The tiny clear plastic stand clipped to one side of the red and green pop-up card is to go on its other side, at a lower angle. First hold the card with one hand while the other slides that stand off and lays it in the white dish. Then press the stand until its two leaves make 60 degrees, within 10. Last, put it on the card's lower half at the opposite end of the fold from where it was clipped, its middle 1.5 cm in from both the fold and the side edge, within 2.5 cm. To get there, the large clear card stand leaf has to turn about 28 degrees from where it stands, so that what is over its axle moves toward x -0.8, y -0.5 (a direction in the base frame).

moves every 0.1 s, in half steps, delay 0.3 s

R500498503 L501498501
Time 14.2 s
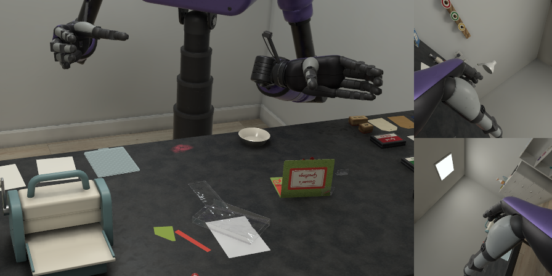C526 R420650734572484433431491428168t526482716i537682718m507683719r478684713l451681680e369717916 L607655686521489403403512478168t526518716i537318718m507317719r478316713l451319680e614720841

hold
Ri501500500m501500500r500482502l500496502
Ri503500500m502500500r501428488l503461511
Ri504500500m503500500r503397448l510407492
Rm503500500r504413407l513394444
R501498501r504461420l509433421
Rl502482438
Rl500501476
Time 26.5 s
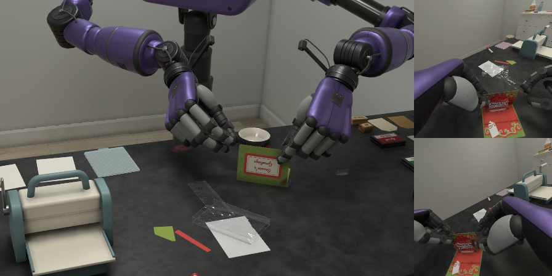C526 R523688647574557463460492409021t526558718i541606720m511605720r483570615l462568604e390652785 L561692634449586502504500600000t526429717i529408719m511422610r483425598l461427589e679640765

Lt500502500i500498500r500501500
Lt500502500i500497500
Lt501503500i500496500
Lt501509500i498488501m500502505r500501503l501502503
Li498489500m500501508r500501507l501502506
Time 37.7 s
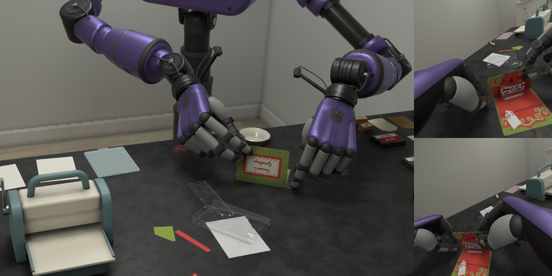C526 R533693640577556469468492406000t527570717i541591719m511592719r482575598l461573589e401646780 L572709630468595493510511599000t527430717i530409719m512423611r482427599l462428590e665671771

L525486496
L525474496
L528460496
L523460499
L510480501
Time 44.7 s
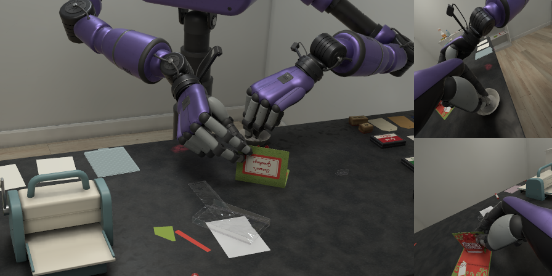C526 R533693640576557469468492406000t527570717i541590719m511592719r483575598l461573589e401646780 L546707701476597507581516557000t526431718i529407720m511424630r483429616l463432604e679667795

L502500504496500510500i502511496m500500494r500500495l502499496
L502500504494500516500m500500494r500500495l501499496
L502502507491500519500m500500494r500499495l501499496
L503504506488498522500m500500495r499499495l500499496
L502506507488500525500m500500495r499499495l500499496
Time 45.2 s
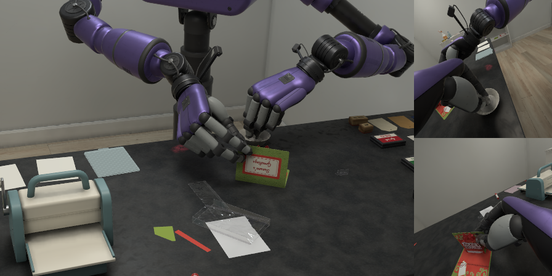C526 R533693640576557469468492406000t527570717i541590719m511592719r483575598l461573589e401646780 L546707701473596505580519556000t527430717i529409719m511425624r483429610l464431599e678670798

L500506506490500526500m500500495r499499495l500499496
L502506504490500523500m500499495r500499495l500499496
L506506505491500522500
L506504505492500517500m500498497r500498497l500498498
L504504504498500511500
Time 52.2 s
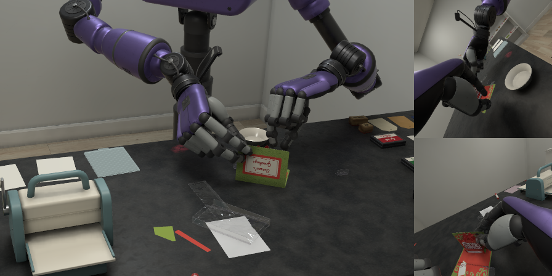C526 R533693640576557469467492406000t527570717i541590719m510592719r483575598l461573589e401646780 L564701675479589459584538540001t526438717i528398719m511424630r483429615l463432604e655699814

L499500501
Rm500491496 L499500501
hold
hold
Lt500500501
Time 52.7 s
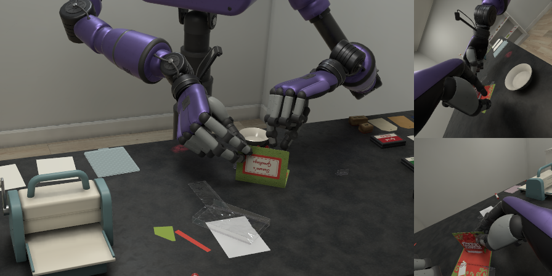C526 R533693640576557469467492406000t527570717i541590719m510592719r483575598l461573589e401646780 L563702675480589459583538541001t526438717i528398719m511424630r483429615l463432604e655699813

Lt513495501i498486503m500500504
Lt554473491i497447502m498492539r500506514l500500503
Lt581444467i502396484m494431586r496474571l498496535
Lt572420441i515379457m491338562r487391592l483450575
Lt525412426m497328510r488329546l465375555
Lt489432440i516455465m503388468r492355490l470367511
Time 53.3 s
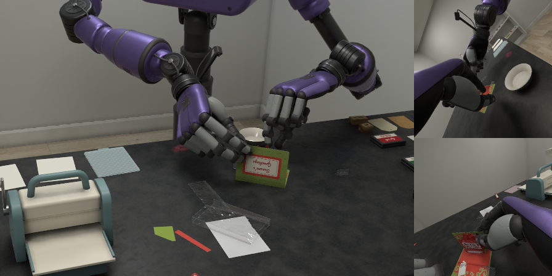C526 R533693640576557469467492406000t527570717i542591719m511592719r483575598l461573589e401646780 L563702675480589459583538541004t563424715i526364723m510422656r483434625l463432607e655699813

Lt490469470i508486486m505471482l479417478
Lt491492495i505496497m503497497r500484487l499476484
Rr501500499 Lt492508514i503516516m501561530r501523515l500502502
Rt503522492i496487495l499500500 Lt483522527i504530525m501651509r506606528l509553524
Lt469533529i504545532m502678436r511668474l524622499
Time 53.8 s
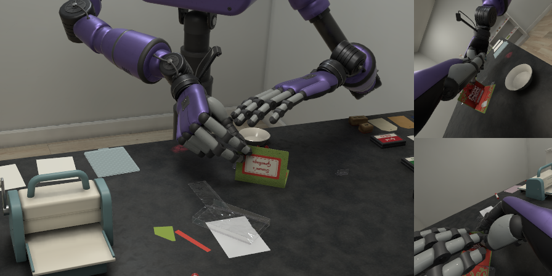C526 R533693640576557469468492406000t527570717i542591719m511592719r483575598l461573589e401646780 L563701675479589459583538540047t606322630i546253673m507244691r470258682l429297660e655699814

Lt464528519i502536522m502614398r511641404l529629443
Lt472517507i500522512m501535423r506565398l516578415
Rr499501500l501500500 Lt485508502i499510504
Rr500501500l501500500 Lt496505501m500499489r500497487l505499484
Rm499490495r499500500 Lt500505502i500503501r500499496l501499494
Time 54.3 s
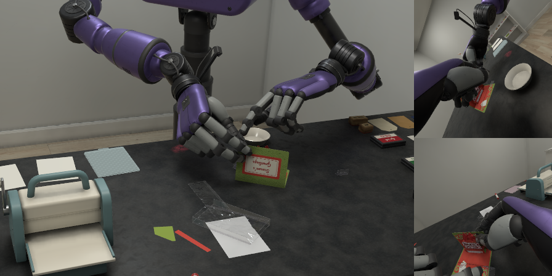C526 R533693640576557469468492406000t527570717i541591719m511592719r484575597l460573588e401646780 L564702675481589459583537541000t566356664i551301710m509430629r482437632l453433636e655699813

L500516497t500503501l501499497
L498536493500502500500t500502500r500500499l501499497
L495550490t499500499l500499499
L495548487499502501500
L497542489499502501500l500500499
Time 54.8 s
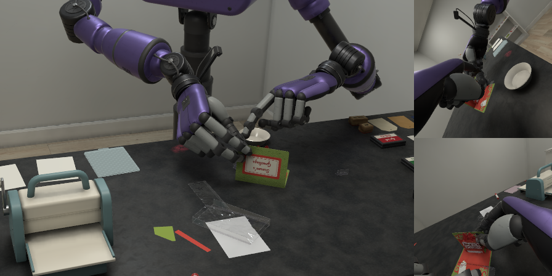C526 R533693640576557469468492406000t527570717i541591719m511592719r483575597l461573588e401646780 L563704675480589459584537540000t558363666i550308712m510429612r483434602l462435596e655699813

L498538490499502501500
L497532492499502501500e479512481
L498528490
L497522489
L497520489499500499500
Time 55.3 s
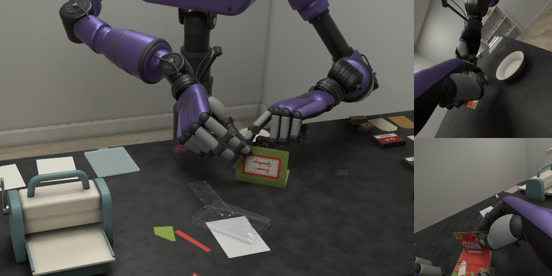C526 R533693640576557469467492406000t527570717i541591719m511592719r483575597l461573588e401646780 L562716671478589460584537538000t557363665i550308712m510429612r483434602l462434595e653701814

L498514490
L498510490
L500508494
L500508497500500500500
L500506497i500502501
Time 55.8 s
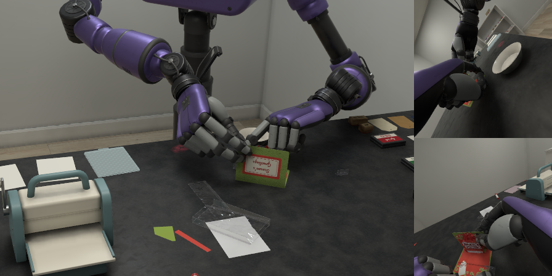C526 R533693640576557469467492406000t527570717i541591719m511592719r483575597l461573588e401646780 L561722668478589460585537538000t557363665i550307712m510429612r483434602l462435595e650702813

L500504494t500501501
L498504490500496497500
L497504489500494497500i500503501
L497504486501494499500t500502502i500504502
L498504482500494497500
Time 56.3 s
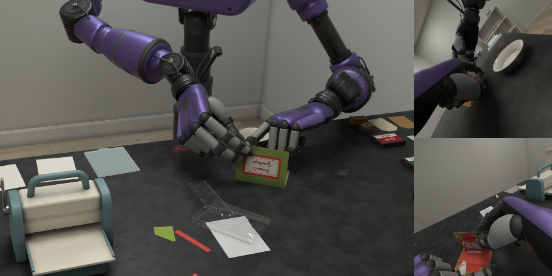C526 R533693640576557469467492406000t527570717i541591719m511592719r483575597l461573588e401646780 L560722666477589460584539537000t557362664i550306712m510429612r483434602l462435595e650703812

L496504480500494497500
L498504482500494497500
L498506485i499504501
L498506485
L498506487498496496500i499505501
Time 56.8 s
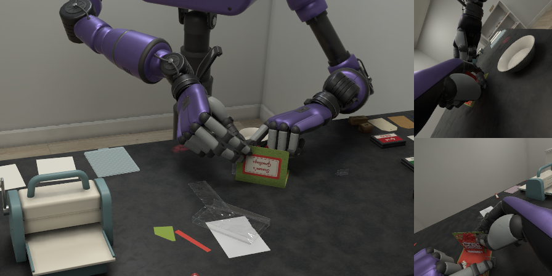C526 R533693640576557469467492406000t527570717i541591719m511592719r483575597l461573588e401646780 L559722661479589459582539541000t557363665i551306712m510429612r483434602l462435595e647704808

L498506487e476510473
L498506490i499504502
L500506489500498497500
L501502493
L501496499
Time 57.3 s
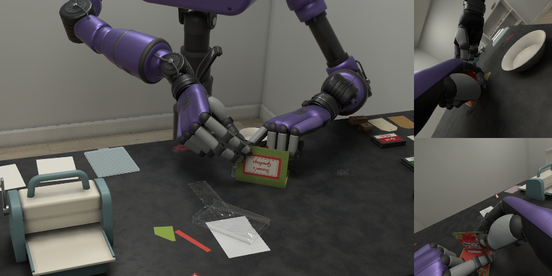C526 R533693640576557469467492406000t527570717i541591719m511592719r483575597l461573588e401646780 L558722657479589458582539543000t557363665i550308712m510429612r483434602l462435595e645705806

L504492504t499501502
L505490507500502497500t499500500i500503501
L506484511500504497500t500499499
L508478515501504499500i501499499
L512470522i500497499
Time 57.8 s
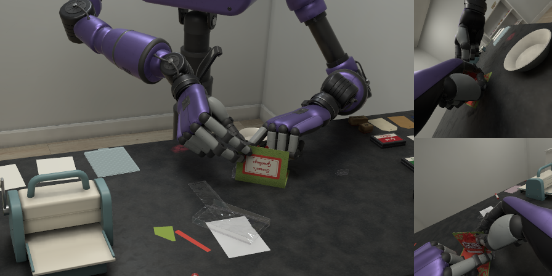C526 R533693640576557469468492406000t527570717i541591719m511592719r483575597l461573588e401646780 L558721656480589458582539543000t557364667i550310713m510429612r483434602l462435595e645705804

L518464530500502500500
L524456536
L528450537
L535446533e521482489
L539442528e522480482
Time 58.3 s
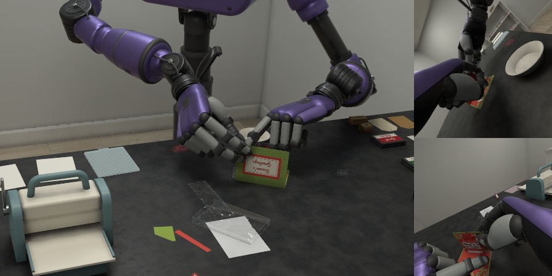C526 R533693640576557469468492406000t527570717i541591719m511592719r483575597l461573588e401646780 L562714662480588458583538540000t557363665i550308713m510429612r483434602l462435595e649702806

L545438522e526474475
L547434516e530470468
Ri498488495l502500500 L536452511
L517480505
L503498500
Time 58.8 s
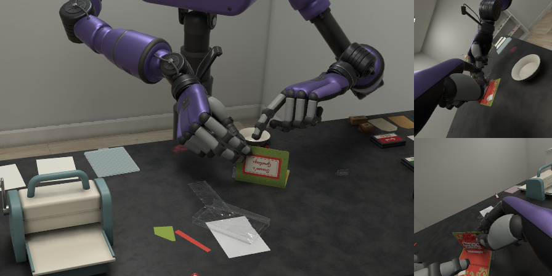C526 R533693640576557469468492406000t527570717i541591719m511592719r483575597l461573588e401646780 L572698669479588457583539540000t557363665i550308713m510429612r483434602l462435595e656698811

hold
hold
L484518496
L461544489
L451562479
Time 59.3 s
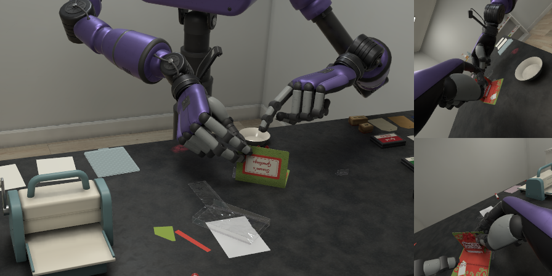C526 R533693640576557469467492406000t527570717i542591719m511592719r483575597l462573588e401646780 L575694670479589459583538540000t557363665i550308713m510429612r483434602l462435595e659695810

L454560476
L462556473
L468554470e456526471
L473550467e456524471
L477544468e459520471
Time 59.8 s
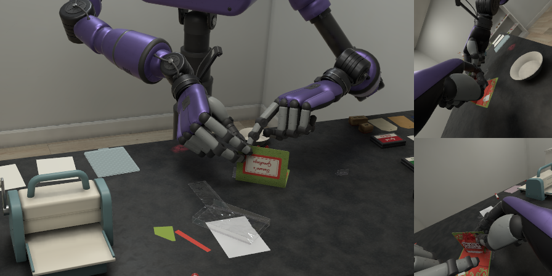C526 R533693640576557469467492406000t527570717i542591719m511592719r483575597l462573588e401646780 L565707665481590460584536541000t557363665i550308713m510429612r483434602l462435595e655698806

L485534475e468516473
L492524482e474512478
L497516489e478510482
L498510493
L498508496
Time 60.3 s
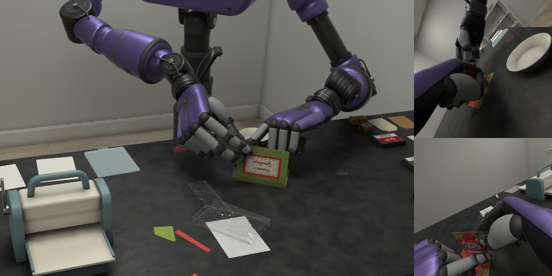C526 R533693640576557469467492406000t527570717i542591719m511592719r483575597l462573588e401646780 L559719656480590460584537541000t557363665i550308713m510429612r483434602l462435595e648702801

L500506497
hold
L500502500
L499502501i501501500
L497502503
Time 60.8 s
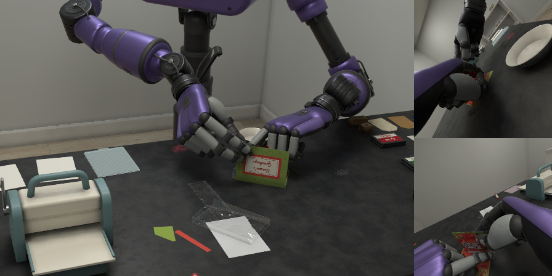C526 R533693640576557469467492406000t527570717i542591719m511592719r483575597l462573588e401646780 L559722654479589459583538540000t557363665i550307712m510429612r483434602l462435595e646703801

L497500503
L494500503
hold
hold
L500496503
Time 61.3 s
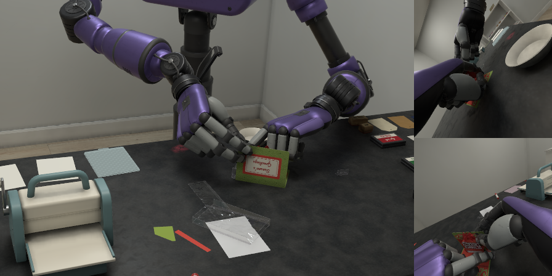C526 R533693640576557469467492406000t527570717i542591719m511592719r483575597l462573588e401646780 L558722654479589459583539540000t557363665i550307712m510429612r483434602l462435595e646703802

L502492504i500502501
L502488507
L500486511i500501500
L504482517i500499500
L508478521
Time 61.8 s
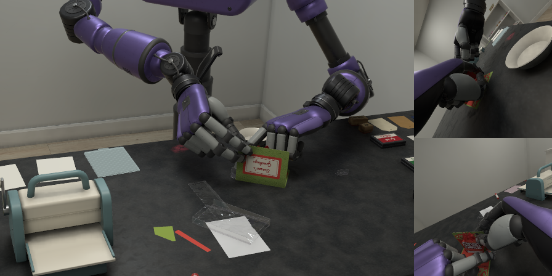C526 R533693640576557469467492406000t527570717i542591719m511592719r483575597l462573588e401646780 L558721655479589459583538540000t557363665i551308713m510429612r483434602l462435595e646703801

L515470525i500499500
L521464530
L528456534e515486495
L534450534e520484494
L539448528503502500500e524480486
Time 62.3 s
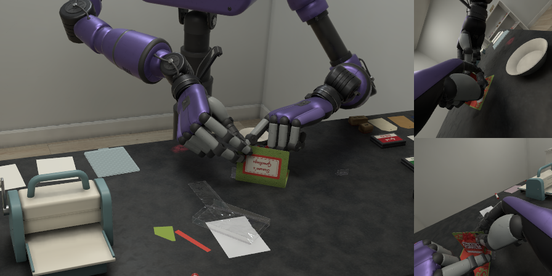C526 R533693640576557469468492406000t527570717i542591719m511592719r483575597l462573588e401646780 L560715660480588458583538540000t557363665i551308713m510429612r483434602l462435595e649702804

L543452521e525476479
L550452514e525474476
L556454508
L562452503
L568454497
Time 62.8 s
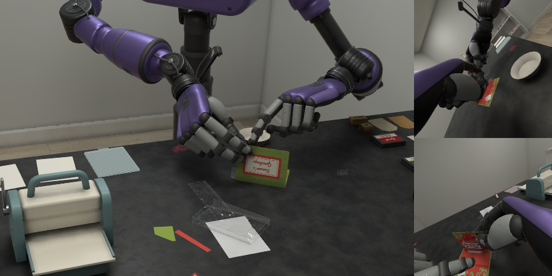C526 R533693640576557469468492406000t527570717i542591719m511592719r483575597l462573588e401646780 L570703667479588458583539540000t557363665i551308713m510429612r483434602l462435595e655698810

L551466495
L522484496
hold
hold
hold
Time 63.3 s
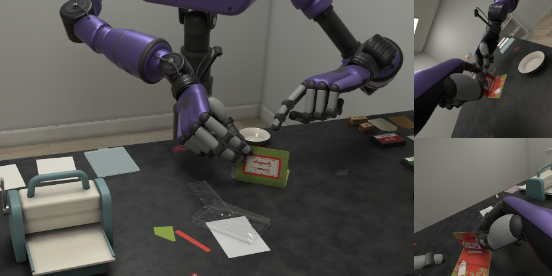C526 R533693640576557469468492406000t527570717i542591719m511592719r483575597l462573588e401646780 L584692667478588459583539539000t557363665i551308713m510429612r483434602l462435595e661693810

Le515484481
Le535464486
Le546448488
Le548444490
Le546442488
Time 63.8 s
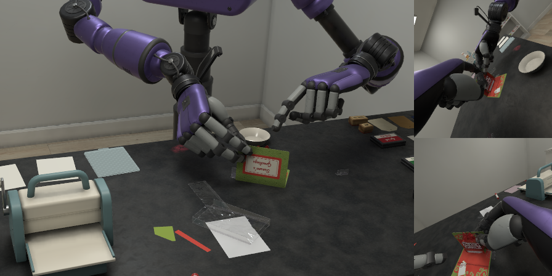C526 R533693640576557469468492406000t527570717i542591719m511592719r483575597l462573588e401646780 L584692667479589459584538540000t557363665i551308713m510429612r483434602l462435595e663691809

Le545442487
Le542440484
Le539440481
Le539438479
Le536438476
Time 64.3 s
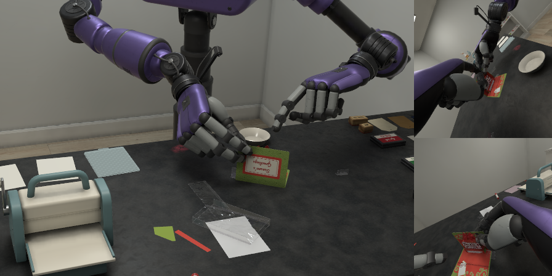C526 R533693640576557469468492406000t527570717i542591719m511592719r483575597l462573588e401646780 L584692667480589460584537540000t557363665i551308713m510429612r483434602l462435595e676677811

hold
Le510476474
hold
hold
hold
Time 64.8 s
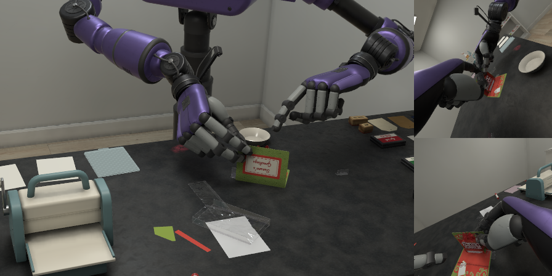C526 R533693640576557469468492406000t527570717i542591719m511592719r483575597l462573588e401646780 L584692667479589459583538540000t557363665i551308713m510429612r483434602l462435595e685664812

Lt500501501
Lt499517519i498502501m500503511
Lt492563549i495505504m499496551r500500503l500500501
Lt483610554i493504504m500454592l501500502
Lt475619533i493510505m501399590r500498508l502499505
Lt478588506i496507503
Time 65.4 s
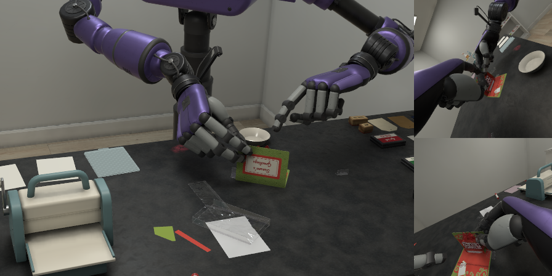C526 R533693640576557469467492406000t527570717i542591719m511592719r483575597l462573588e401646780 L584692667479589459583538540000t557372676i549308713m510432619r483434603l462435595e685663812

Lt486549494m501444514r500499505
Lt493524494m501472500r500499503l501499502
Lr500499503l501499502
hold
Lr500499502l500499502
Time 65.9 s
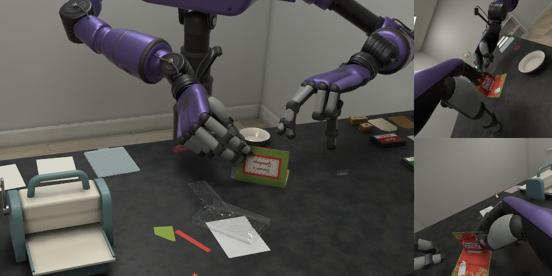C526 R533693640576557469467492406000t527570717i542591719m511592719r483575597l462573588e401646780 L584692667479589459584538540160t528511718i542318718m510332720r483432611l463434601e685663812

L502490491504496504500t500490501i500511501m500510500r499498502l500499502
L506476473513488509500t500489501i500515501m500512500
L508468459520482513500t500488501i500513500m500512500
L508466456523480516500t500488500i500511500m500512500r500500501
L508468459520480516500t500487500i500512500m500512500
